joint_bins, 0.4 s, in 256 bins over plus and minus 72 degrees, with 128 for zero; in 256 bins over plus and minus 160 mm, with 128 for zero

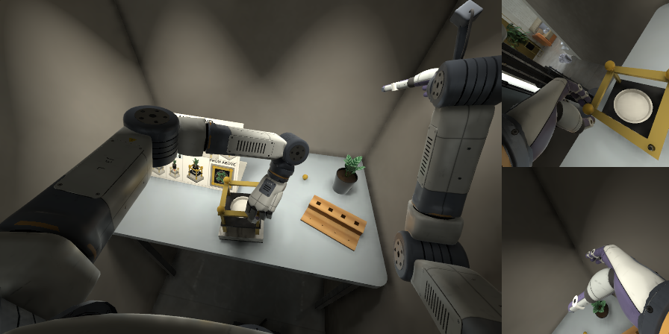R joints 47 13 -6 109 -5 -95 84, 678 -271 1321, 74 34 -57, 42 -91 0, 96, tips 15 -12 123, 21 106 124, 4 106 125, -13 107 122, -28 104 102. L joints 81 10 -104 78 108 -101 -140, 443 51 1008, 0 0 -100, 88 -48 0, 29, tips 14 -24 124, 24 -69 126, 6 -68 125, -10 -41 63, -21 -40 57. Torso joints 859. Base. Camera 127 14 1568, 65 13 -75, 19 -98 0

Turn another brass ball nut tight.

128 128 128 128 128 128 128 255 128 128 128 128 128 128 128 128 128 128 128 128 128 128 128 123 147 137 135 142 157 183 79 128 128 128 128 128 128 128 128 128 128 129 130 128 128 129 128 128 128 128
